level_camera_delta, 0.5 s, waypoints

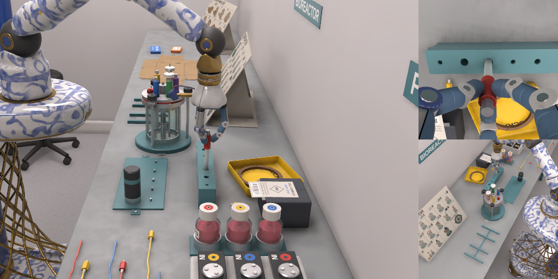R 11 511 1152, 0 100 0, 47 0 88, 12, tips 0 -14 146, 11 6 147, -13 7 146. Base. Camera 668, 1 41 91, 100 -3 0

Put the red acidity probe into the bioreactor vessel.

R492423502500501500489t500515492i480489487m519489488 B500500500
